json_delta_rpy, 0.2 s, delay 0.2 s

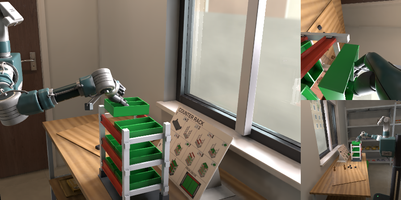R 569 -368 357, 71 25 -66, -30 95 4, 0, tips 15 38 124, 23 52 125, 7 52 125, -10 43 56, -22 42 51. Base. Camera 394 -1628 776, 21 93 -30, 98 -21 2

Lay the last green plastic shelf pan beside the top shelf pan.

{"arm": {"position": {"x": -0.3, "y": 0.3, "z": -8.4}}}
